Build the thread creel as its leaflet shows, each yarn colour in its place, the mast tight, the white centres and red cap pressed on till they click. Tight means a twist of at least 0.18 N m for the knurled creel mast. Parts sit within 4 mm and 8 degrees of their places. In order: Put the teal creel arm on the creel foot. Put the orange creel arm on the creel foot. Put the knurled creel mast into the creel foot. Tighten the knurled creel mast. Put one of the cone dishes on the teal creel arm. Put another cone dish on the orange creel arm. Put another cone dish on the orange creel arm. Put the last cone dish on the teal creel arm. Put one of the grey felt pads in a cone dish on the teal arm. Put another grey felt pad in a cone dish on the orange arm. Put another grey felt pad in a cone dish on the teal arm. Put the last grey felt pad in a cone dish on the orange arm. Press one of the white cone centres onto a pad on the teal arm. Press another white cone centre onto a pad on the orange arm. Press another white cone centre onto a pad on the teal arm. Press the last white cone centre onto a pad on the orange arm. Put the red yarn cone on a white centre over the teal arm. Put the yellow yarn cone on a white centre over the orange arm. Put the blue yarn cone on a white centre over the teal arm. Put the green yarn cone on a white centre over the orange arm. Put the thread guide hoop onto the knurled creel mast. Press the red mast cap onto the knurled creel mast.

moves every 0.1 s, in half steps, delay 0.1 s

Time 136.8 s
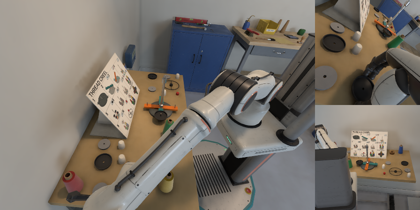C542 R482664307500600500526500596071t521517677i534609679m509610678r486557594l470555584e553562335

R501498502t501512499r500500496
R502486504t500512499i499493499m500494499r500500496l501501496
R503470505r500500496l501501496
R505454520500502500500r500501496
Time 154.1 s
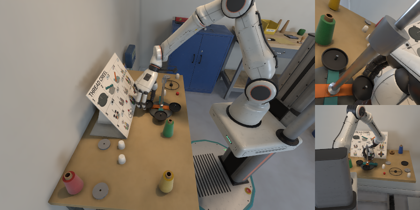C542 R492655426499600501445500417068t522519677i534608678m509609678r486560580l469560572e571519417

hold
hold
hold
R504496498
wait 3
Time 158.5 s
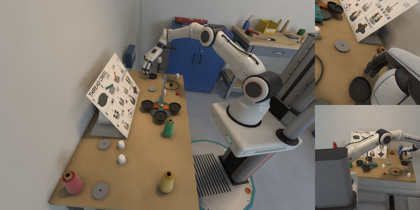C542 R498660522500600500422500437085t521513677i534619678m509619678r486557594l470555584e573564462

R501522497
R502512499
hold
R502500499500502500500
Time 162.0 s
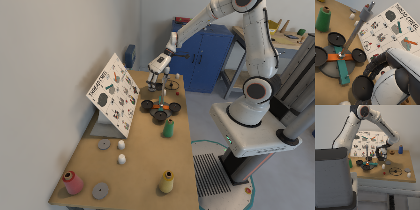C542 R509645457499600501426500433069t521519677i534609678m509609678r486561580l469560572e586514424

R519512456497506499500
R510520475497504499500
R505514491
hold
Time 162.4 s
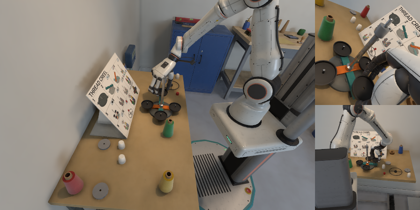C542 R514646447499600501422500437069t521519677i534609678m509609678r486561580l469560572e589511418

hold
hold
hold
R502504499
R502508499
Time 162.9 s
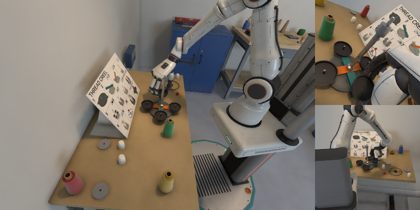C542 R514647446500600500422499438069t521519677i534609678m509609678r486561580l469560572e589511418

R502510499
R502508499502500499500
R502508499
R499508498
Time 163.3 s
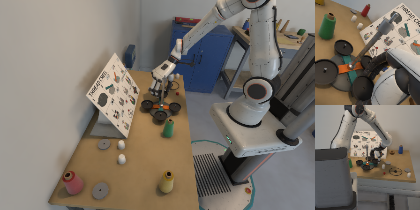C542 R514649446500600500422500438069t521519677i534609678m509609678r486561580l469560572e588511419

R500508500
R500508500
R502508499
R501508497
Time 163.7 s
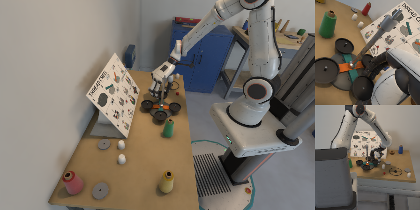C542 R514651447500600500422500438069t521519677i534609678m509609678r486561580l469560572e587512420

R502508499
R502508499
R502508499
R501508497
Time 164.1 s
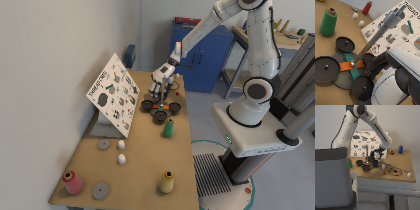C542 R514654446500600500422500438069t521519677i534609678m509609678r486561580l469560572e586513421

R500506500
hold
hold
hold
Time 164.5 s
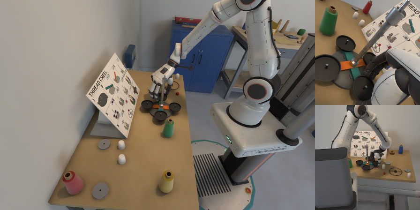C542 R514655447500600500422500438069t521519677i534609678m509609678r486561580l469560572e585514422

R501500497t501508500i499496500m500497500
Rt500502500i500499500m500499500
R502502499t500499500i500501500m500501500
Rt500499500i500501500m500501500
Rt500498500i500502500m500502500
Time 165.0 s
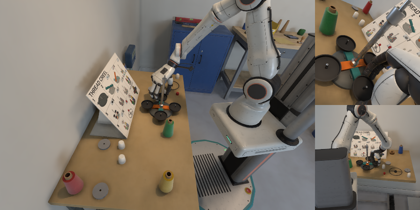C542 R514655446500600500422500438071t521517677i534610678m509610678r486561580l469560572e585514422

R502496499t500498500i500503500m500503500
R501494497t500494500i500509500m500508500r500499502l500499502
R501492497t500496500r500499505l501496504
R500484500t500498500m500505500r500498505l500498506
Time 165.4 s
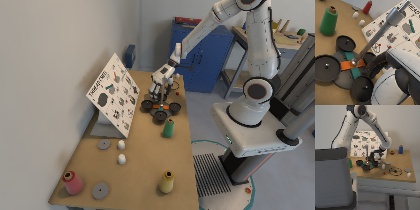C542 R514655446500600500422500438078t521514677i534614678m509614678r486561580l469559573e585513422

R500476500t500501500m500502500r500498509l502497506
R502474504l501499507
R503478505498500501500r499501505l501499506
R502486504r500500503l500500503
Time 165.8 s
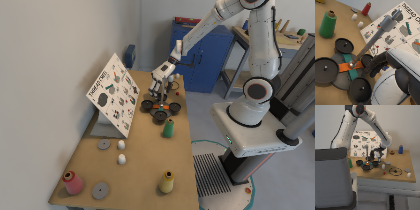C542 R514651447500600501422500438085t521513677i534619678m509619678r486558590l470555581e587512420

Rl500500502
hold
Rr500499501
Ri500501500
Rt500497500i498505501m499493498
Rt500488501i495513502m498474485
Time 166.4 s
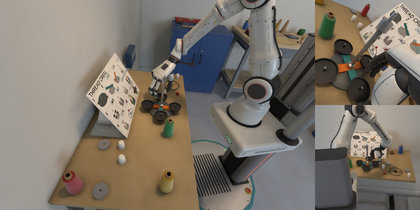C542 R514649447500600500422499438085t521513677i534619678m509619678r486557593l469555585e588512420

Rt501481501i493522500m499449457
Rt501478499i492520498m501454438
Rt501484497i493514496m502475448
Rt500491498
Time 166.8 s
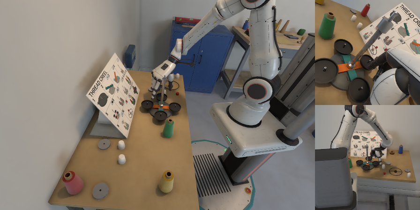C542 R514649447500600500422500438093t522490677i525645678m508564621r486557593l469555585e588512420

Ri498502499m500499492
hold
hold
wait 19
R500490513t500507502i500491502
